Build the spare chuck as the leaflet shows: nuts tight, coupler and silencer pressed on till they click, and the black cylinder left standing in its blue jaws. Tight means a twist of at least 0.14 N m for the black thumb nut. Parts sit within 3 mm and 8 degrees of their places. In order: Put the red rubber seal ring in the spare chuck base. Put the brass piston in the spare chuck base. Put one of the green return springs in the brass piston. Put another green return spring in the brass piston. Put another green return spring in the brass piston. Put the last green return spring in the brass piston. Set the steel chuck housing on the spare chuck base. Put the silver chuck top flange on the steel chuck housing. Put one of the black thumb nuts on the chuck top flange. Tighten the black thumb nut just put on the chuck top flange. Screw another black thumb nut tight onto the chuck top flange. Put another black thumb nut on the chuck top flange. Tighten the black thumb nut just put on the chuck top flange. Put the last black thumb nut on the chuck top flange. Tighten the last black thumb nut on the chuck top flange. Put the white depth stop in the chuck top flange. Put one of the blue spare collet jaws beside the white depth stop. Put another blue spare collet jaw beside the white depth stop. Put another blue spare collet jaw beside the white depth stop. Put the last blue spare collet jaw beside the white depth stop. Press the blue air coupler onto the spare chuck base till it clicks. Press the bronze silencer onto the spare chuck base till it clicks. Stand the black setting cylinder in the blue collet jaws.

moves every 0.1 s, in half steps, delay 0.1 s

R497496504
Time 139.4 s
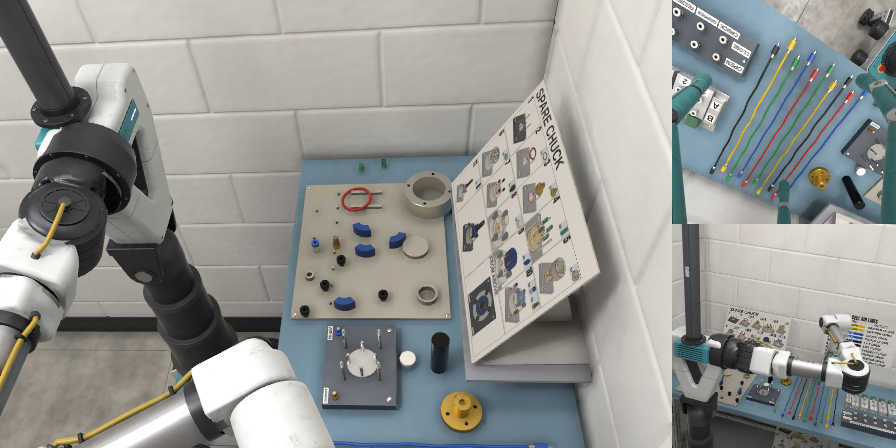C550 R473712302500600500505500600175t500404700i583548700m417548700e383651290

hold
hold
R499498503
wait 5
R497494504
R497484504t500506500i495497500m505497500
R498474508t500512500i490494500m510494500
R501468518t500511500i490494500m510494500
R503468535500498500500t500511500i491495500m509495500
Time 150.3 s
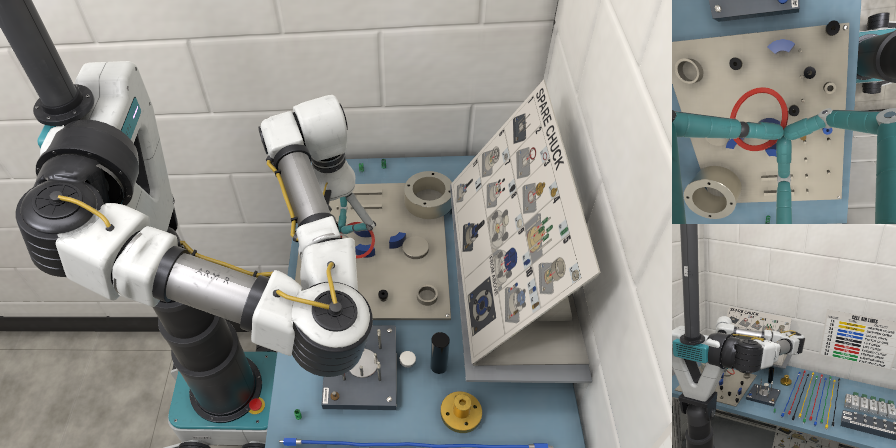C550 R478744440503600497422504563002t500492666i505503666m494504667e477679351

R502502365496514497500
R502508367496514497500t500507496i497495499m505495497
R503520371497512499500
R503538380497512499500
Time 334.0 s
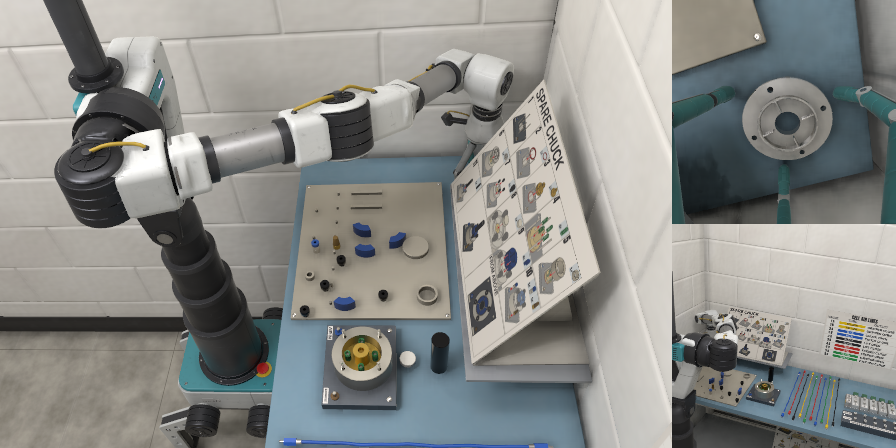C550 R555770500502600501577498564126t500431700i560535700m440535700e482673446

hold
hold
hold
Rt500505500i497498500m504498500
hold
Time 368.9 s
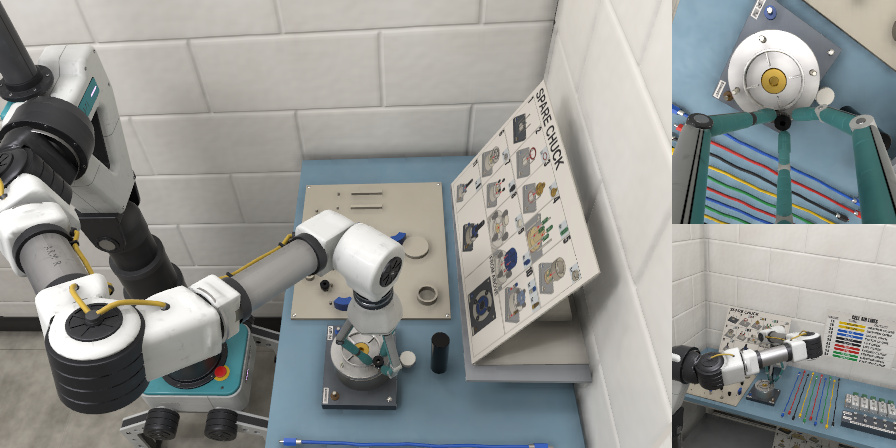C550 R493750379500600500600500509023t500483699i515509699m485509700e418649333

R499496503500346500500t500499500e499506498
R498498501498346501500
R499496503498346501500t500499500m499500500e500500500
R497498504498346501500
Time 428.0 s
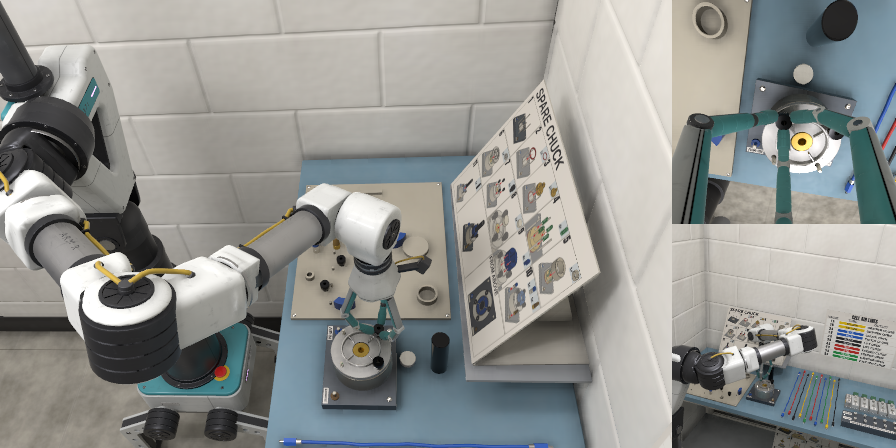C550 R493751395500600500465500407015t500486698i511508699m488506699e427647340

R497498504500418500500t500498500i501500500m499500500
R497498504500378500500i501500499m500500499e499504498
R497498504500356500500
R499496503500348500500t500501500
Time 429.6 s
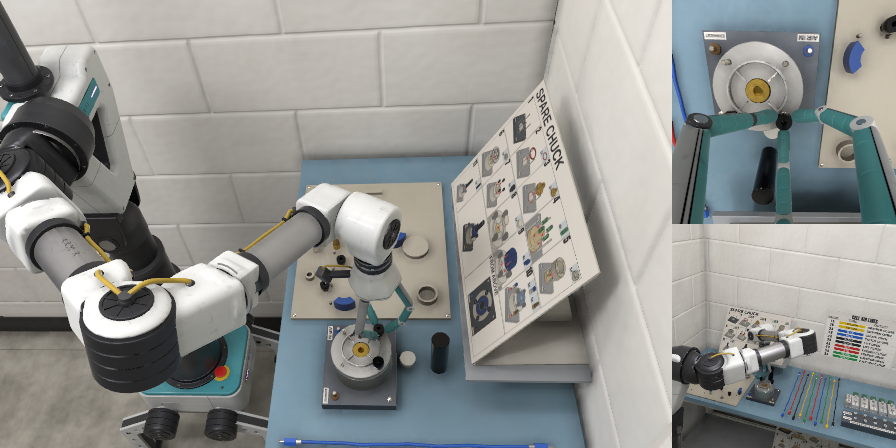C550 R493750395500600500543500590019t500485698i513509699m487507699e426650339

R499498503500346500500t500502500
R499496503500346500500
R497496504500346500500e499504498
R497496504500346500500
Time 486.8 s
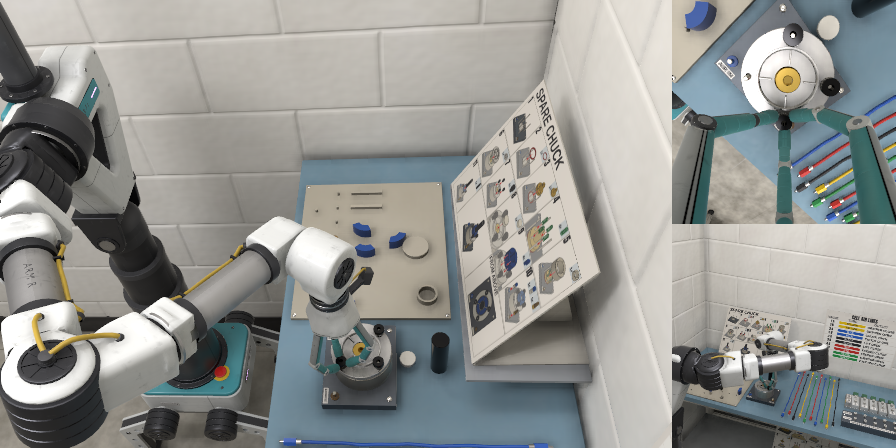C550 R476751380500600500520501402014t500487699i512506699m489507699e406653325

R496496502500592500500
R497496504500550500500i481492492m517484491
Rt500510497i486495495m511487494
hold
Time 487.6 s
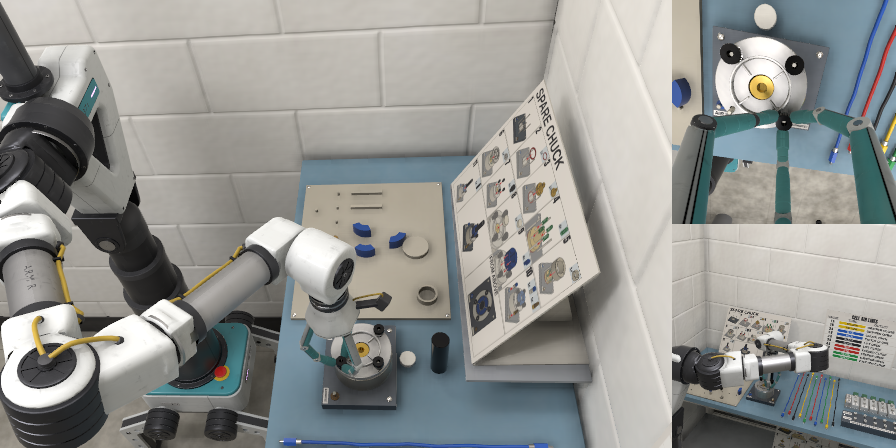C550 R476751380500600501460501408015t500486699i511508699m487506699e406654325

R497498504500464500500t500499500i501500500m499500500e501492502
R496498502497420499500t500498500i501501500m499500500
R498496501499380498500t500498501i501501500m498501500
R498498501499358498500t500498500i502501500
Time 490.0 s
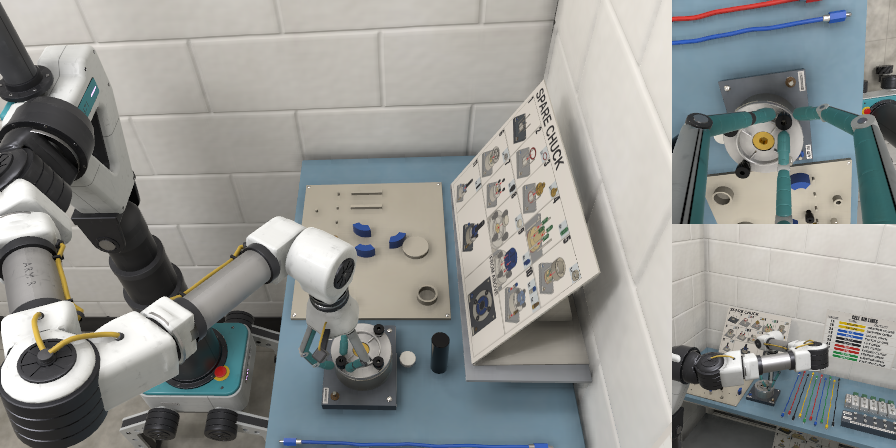C550 R476751380500600501418499557025t500482699i516510700m484509700e407653325

R498498501500350500500
R499496503500350500500e496500497
R499498503500376500500
R497498504499422498500
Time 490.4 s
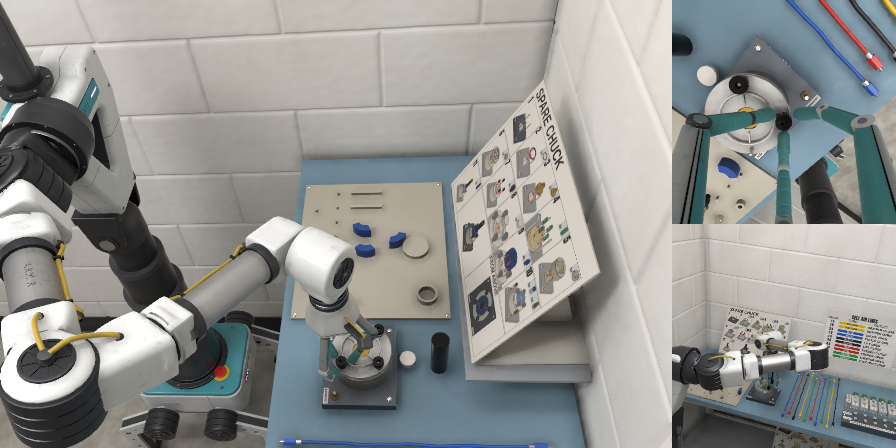C550 R476751380500600500403500474025t500482699i516510700m484509700e407653325

hold
hold
hold
hold
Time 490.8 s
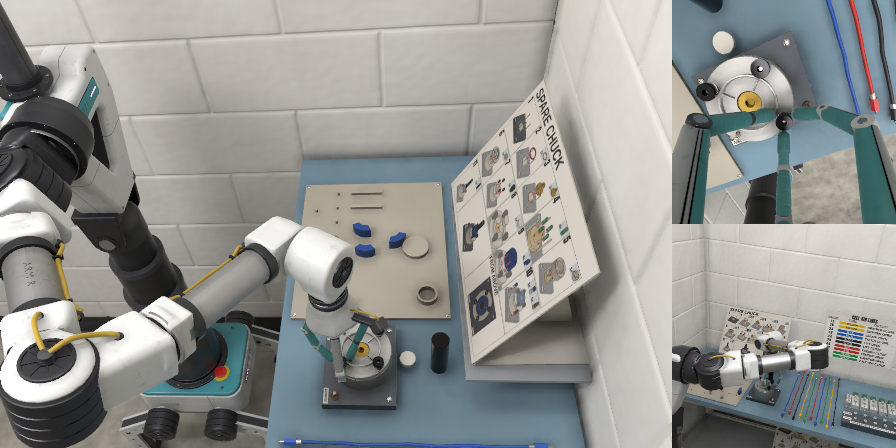C550 R476751380500600500418500443025t500482699i516510700m484509700e406653325

Rt500505500i496497500m505497500
R498496501500502500500
R498496501500506500500t500505500i496497500m505497500
R498496501500516500500t500501499i498499499m502499499
R499498503500538500500t500507498i492496497m509495496
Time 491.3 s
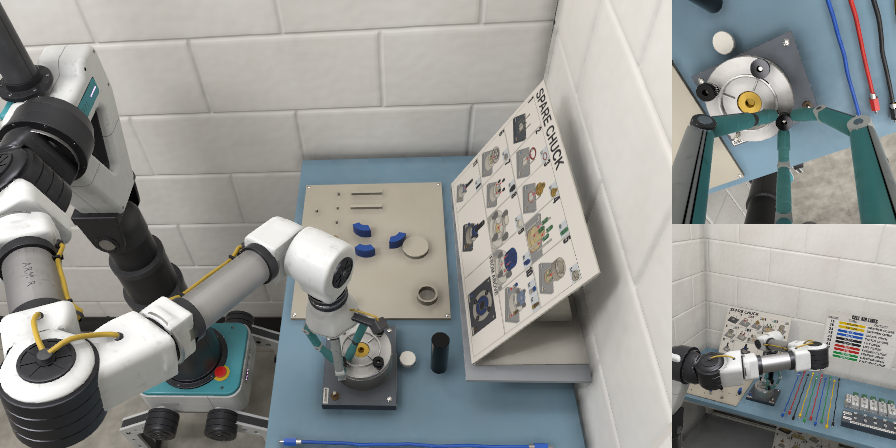C550 R476751380500600500417500444018t500485700i514507700m487507700e406653325

R499498503500564500500t500512496i485492494m516491493e500500500
R499498503500594500500t500516494i481490492m520488491
R498496501500616500500i481490492e497498499
R496496502500630500500t500514495
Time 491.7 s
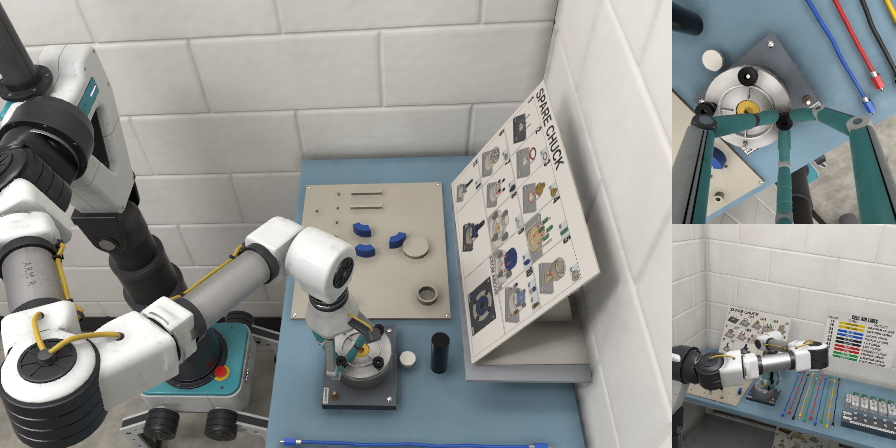C550 R476751380500600500404500472015t500487699i513506699m488507699e407653325

R496496502500636500500i480490492m519487492
R496496502500638500500i480491492e497498499
R496496502500638500500
R496496502500638500500
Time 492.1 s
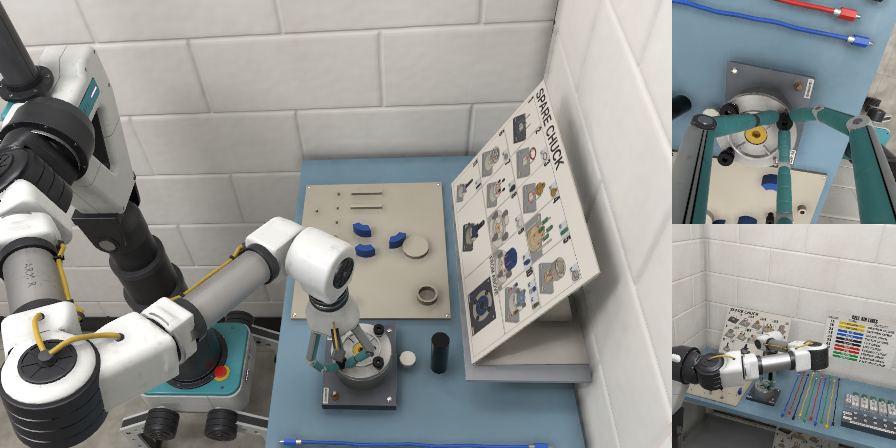C550 R476751380500600500412500547014t500487699i512506699m488507699e406653325

R496496502500638500500
R497496504500640500500e500500500
R497496504500640500500
R497496504500638500500
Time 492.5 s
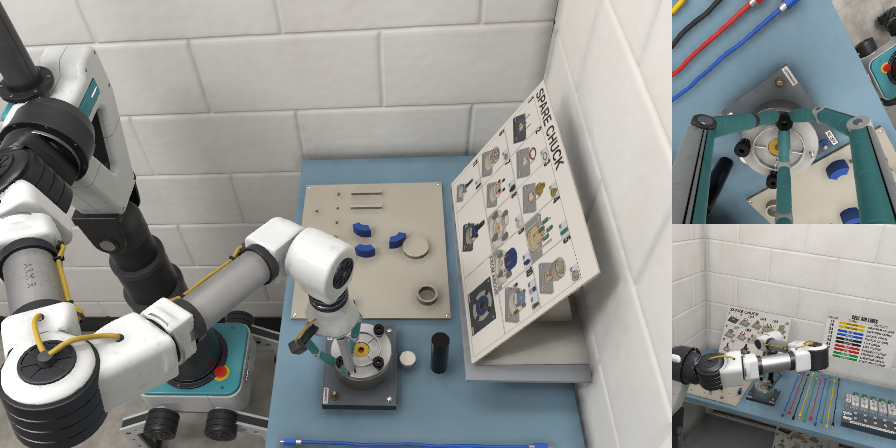C550 R476751379500600500473500596014t500487699i512507699m488507699e406653325

R497496504500638500500e496502497
R497496504500638500500
R497496504500638500500
R497496504500638500500e496502497
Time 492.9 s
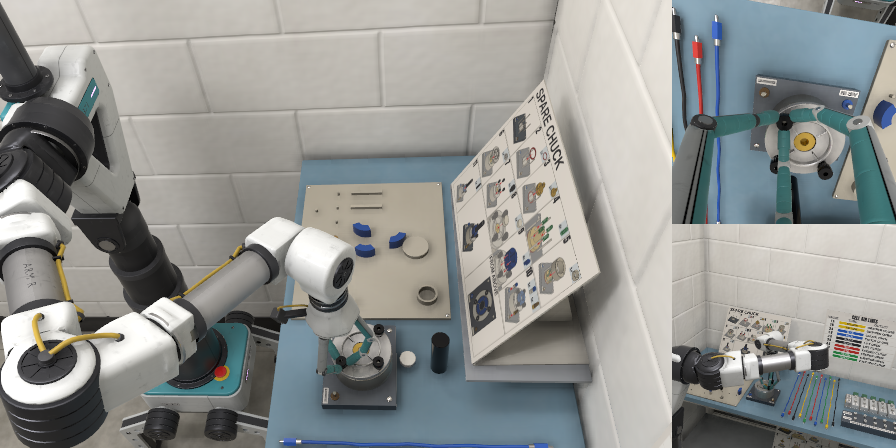C550 R476751379500600500542500591014t500487699i512507699m488507699e407653325

R497496504500632500500
R499496503500594500500
R499496503500552500500
hold
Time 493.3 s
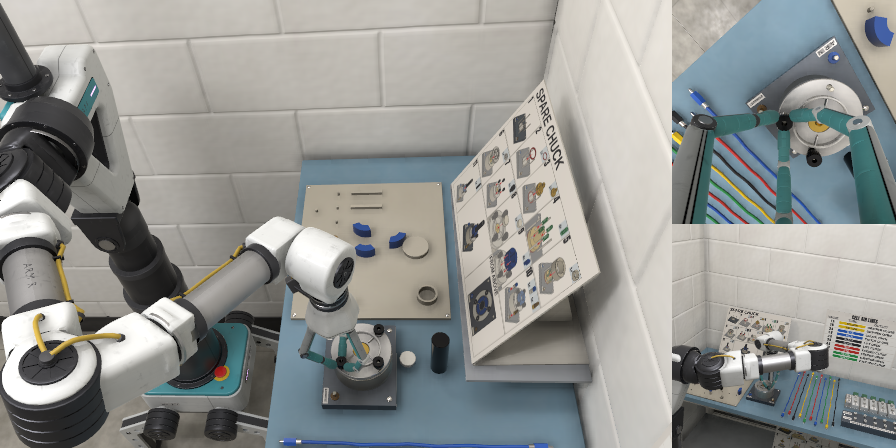C550 R476751380500600500596500529014t500487699i512507699m488507699e407653325

hold
hold
hold
R499494503500494500500t500511496i483493493m516489493
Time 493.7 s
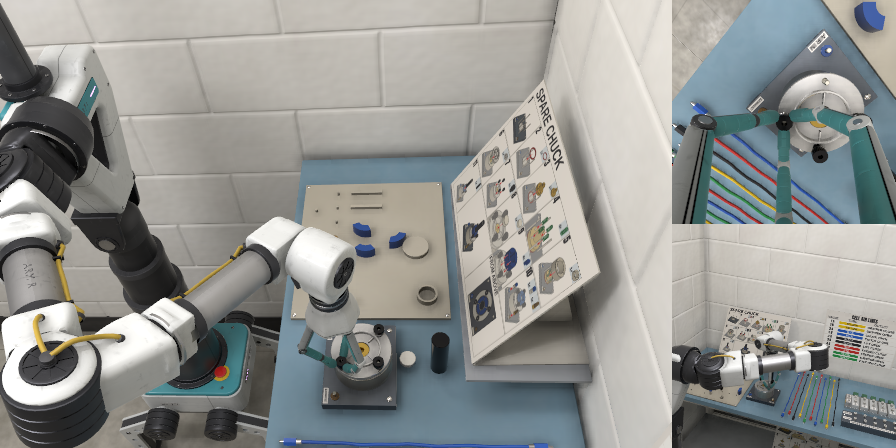C550 R476751380500600500598500521014t500487699i512507699m488507699e407654325

R499494503500488500500t500505499i493497498m507495498
R499494503500484500500t500499500i501500500m500501500
R497494504500484500500i501501500m499501500
R496496502500488500500t500499500i501501500m499501500
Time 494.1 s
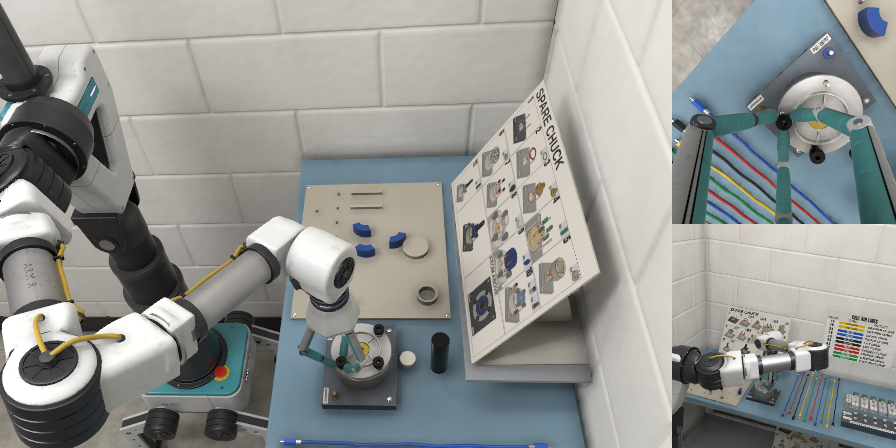C550 R476751380500600500596500528018t500485699i513507699m487507700e407654325

R496496502t500499500i502501500m499501500
Rm499501500
hold
Rt500499500m498501500
Rt500498500i501501500
hold
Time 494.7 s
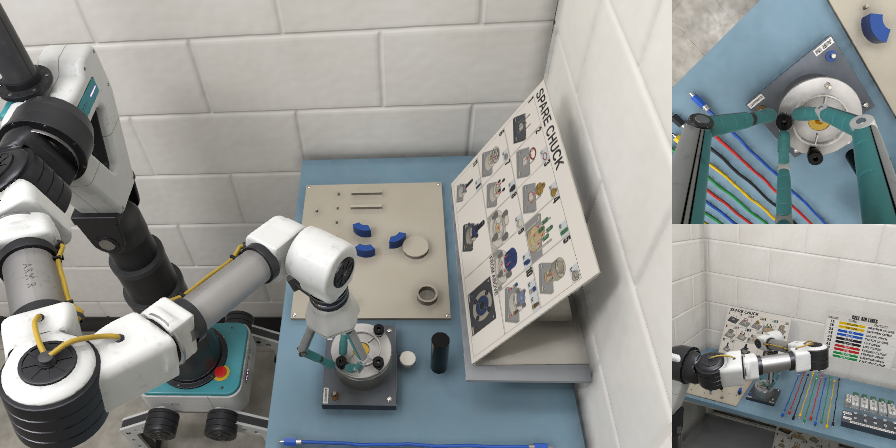C550 R476750380500600500595500532023t500483699i516509699m484509700e407654325

hold
Rt500504500i496498500m506497499
hold
Rt500504500i496498500m505497500
Rt500500501i499500500m501499500
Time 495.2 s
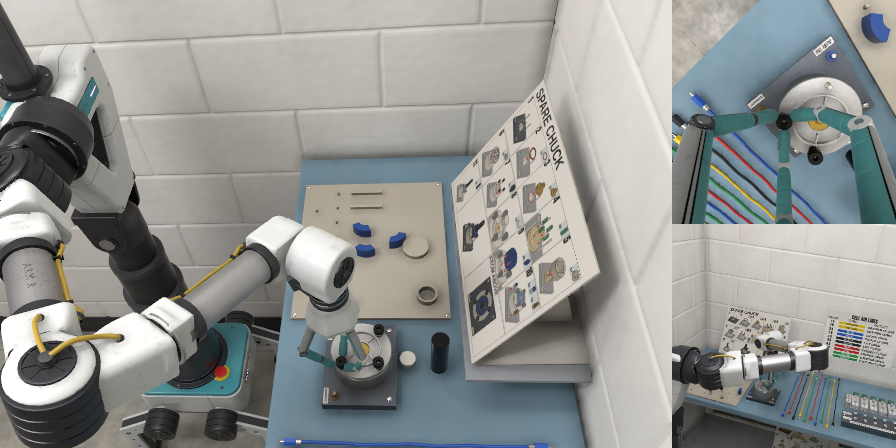C550 R476750380500600500595500531018t500485700i513508700m487508700e407654325

Rt500508497i489494495m511493495
Rt500517493i478487490m522487489
Rt500523490i471483486m530483485
R499496503499504498500t500515495i480488492m521488491
R499496503499516498500t500514495i481489492e497498499
R499496503500530500500m520487491
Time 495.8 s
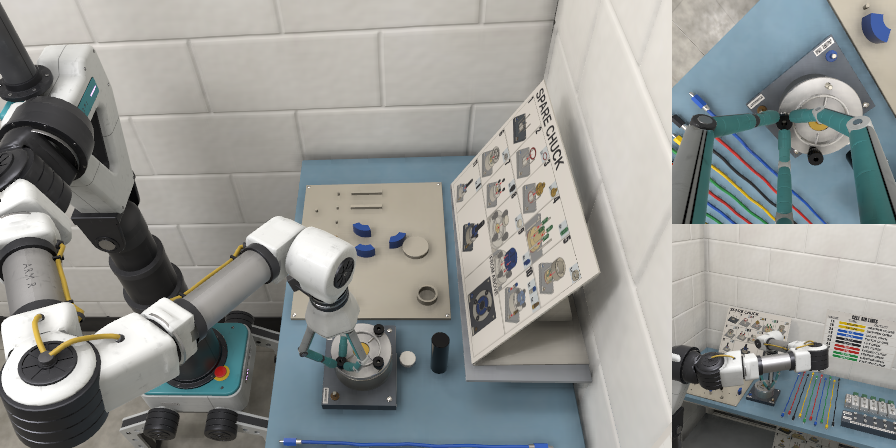C550 R476751380500600500595500531014t500487698i512507699m488507699e406654325

R499496503500538500500
R499498503500542500500
R497498504500544500500
R497498504500544500500i479491492m519486491e496500497
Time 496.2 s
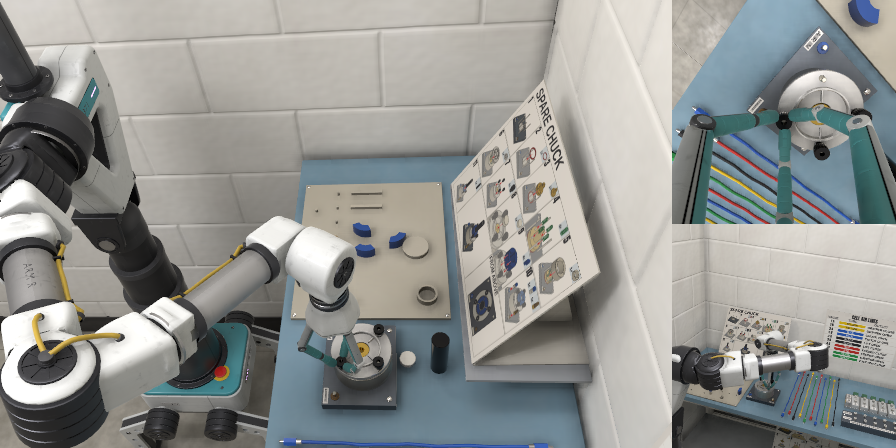C550 R476751380500600500599500512014t500487699i512506699m489508699e407653325

R497498504500544500500
R497498504500544500500
R497498504500544500500
R499498503500542500500t500516494i478491491m521486490
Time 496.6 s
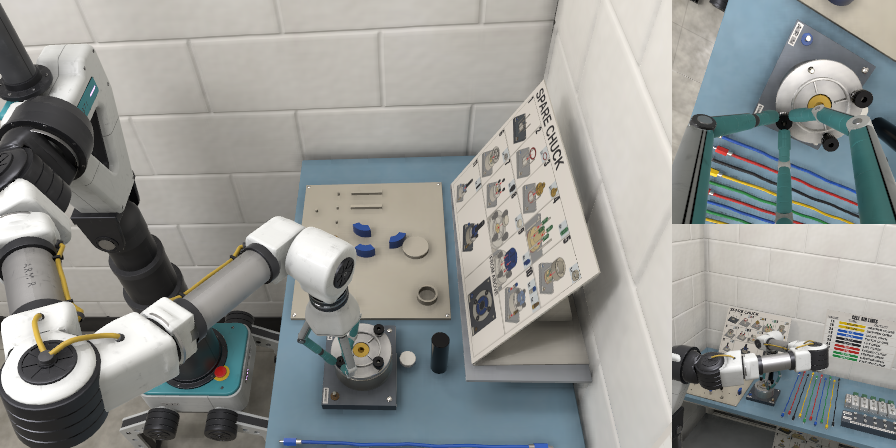C550 R476751380500600500599500487014t500487698i512506699m488507699e407653325

R499498503500536500500t500518493i475489489m524484488
R499496503500526500500t500520493i472488488m526483487
R499496503500516500500t500521492i470487487m528482486
R499496503499510498500e498494501
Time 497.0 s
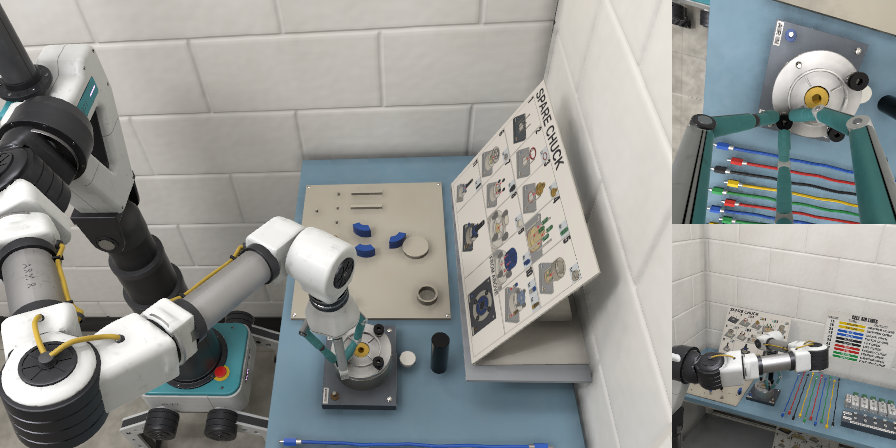C550 R476751380500600500594500466014t500487698i512506699m489507699e407654325

R499498503499508498500i470488487
hold
R499496503500506500500
R499496503500506500500
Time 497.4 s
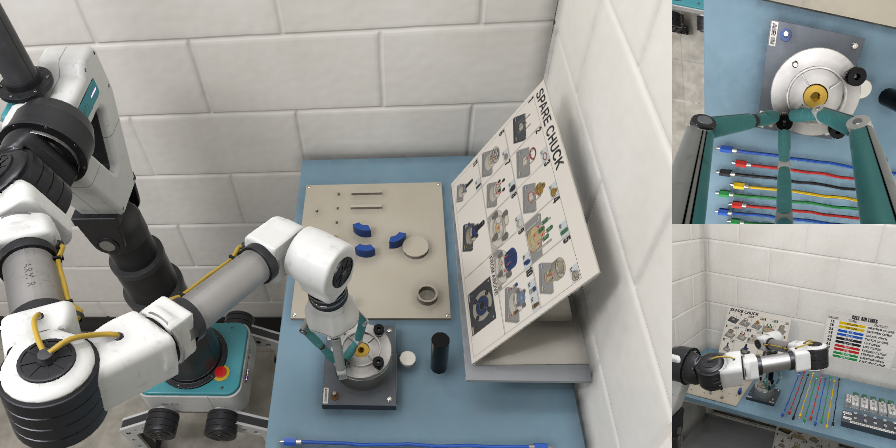C550 R476751380500600500592500461014t500487698i512506699m489507699e407653325

R499496503500506500500
R499498503500506500500
R499498503500506500500
R499498503500506500500
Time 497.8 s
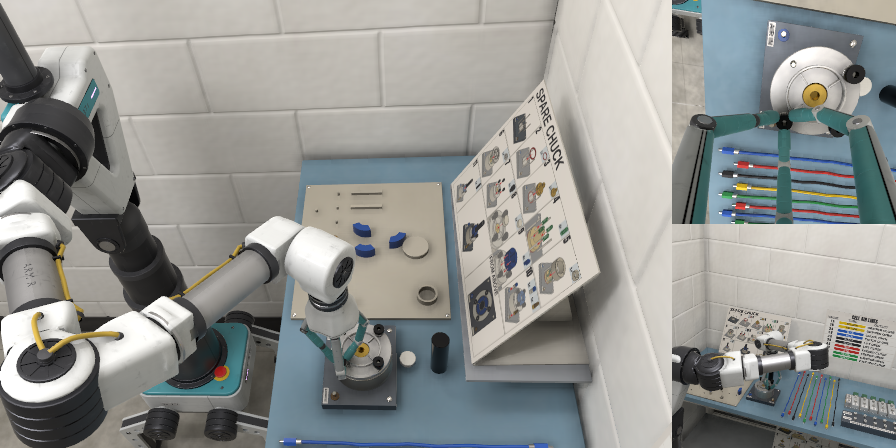C550 R476751380500600500591500458014t500487698i512506699m489507699e407653325

R499496503500506500500i469489487m527481486
R499496503500506500500
R499496503500510500500
R499498503500514500500
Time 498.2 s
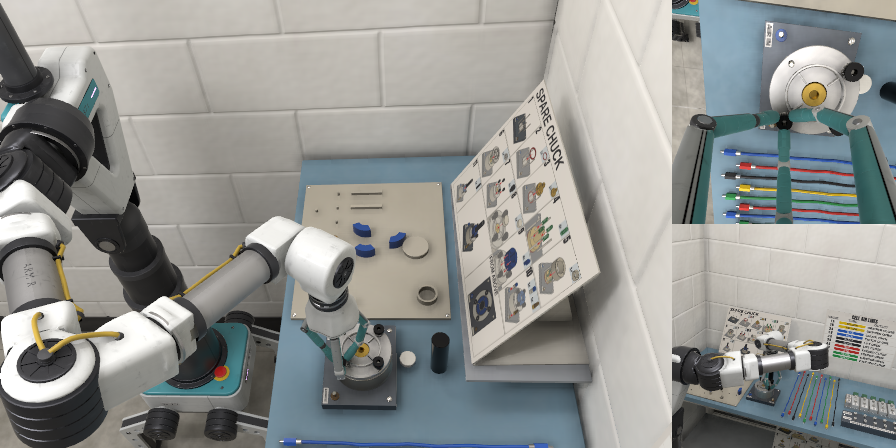C550 R476751380500600500589500455014t500487698i512506699m488507699e407653325

R499498503500512500500
R499498503500496500500
hold
hold
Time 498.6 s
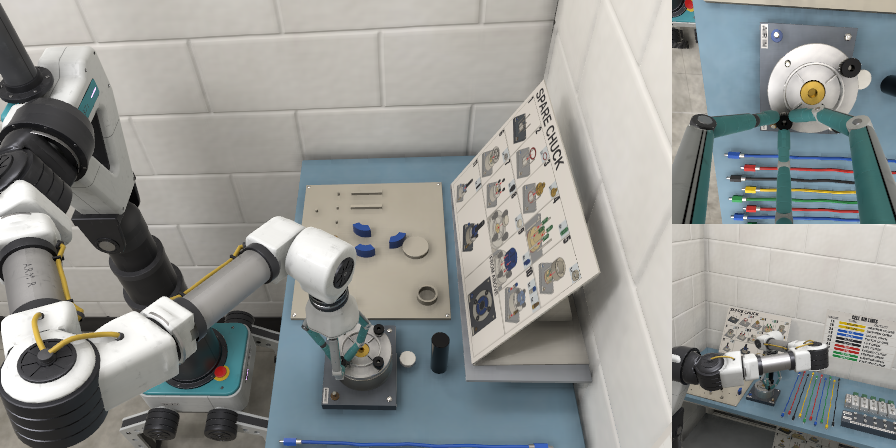C550 R476751380500600500587500450014t500487698i512506699m488507699e407653325

hold
Rm529483486
hold
R498498501500506500500
R498498501500516500500
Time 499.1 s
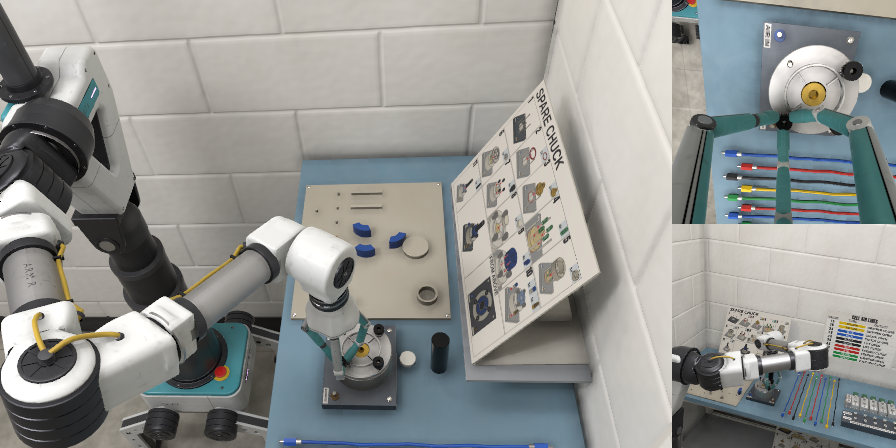C550 R476751380500600500589500454014t500487698i511507699m488506699e407653325

R498498501500518500500
hold
hold
hold
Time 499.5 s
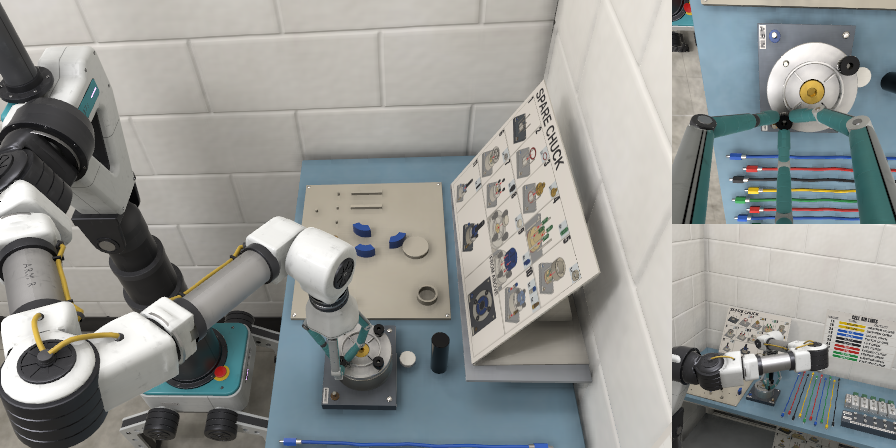C550 R476751380500600501585501447014t500487698i512506699m488507699e407653325

R498498501500502500500
R498498501500510500500
R498498501500516500500
R498498501500516500500
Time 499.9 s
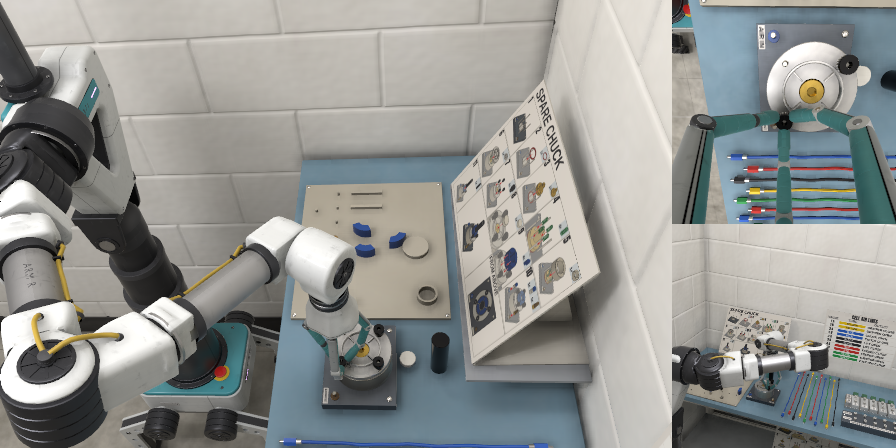C550 R476751380500600501584501445014t500487698i512506699m488507699e406653325

hold
hold
Rt500520492i469490486
hold
